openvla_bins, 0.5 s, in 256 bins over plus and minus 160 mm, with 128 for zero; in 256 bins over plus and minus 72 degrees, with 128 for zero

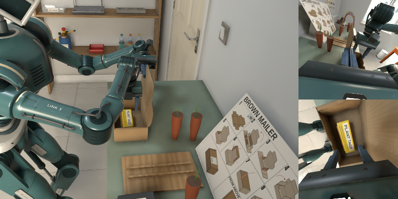R -89 34 1113, -5 77 63, 99 -4 12, 60. L -14 -107 1167, 12 69 -71, -98 -4 -20, 2. Base. Camera 1609, 5 -83 -55

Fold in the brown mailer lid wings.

148 163 45 185 128 137 139 128 128 128 128 128 128 0 128 128 128
